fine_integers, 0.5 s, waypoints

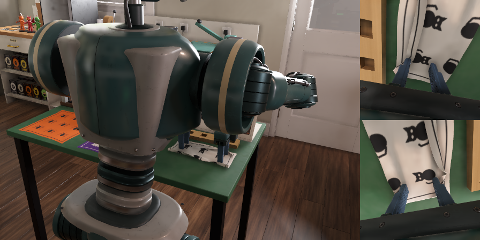R 478 -78 14, 0 -1 -100, 100 1 0, 50. L 494 91 14, 2 0 -100, -100 -1 -2, 38. Base. Camera -526 -364 634, 82 38 -42, 43 -90 2
47803,-7772,1386,22091,22261,-43,5023,49385,9068,1388,-22262,22031,-195,3792,0,0,0

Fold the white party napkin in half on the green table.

48252,-7756,1284,22093,22254,14,5628,49671,9153,1191,-22253,22003,-193,4175,0,-13,0
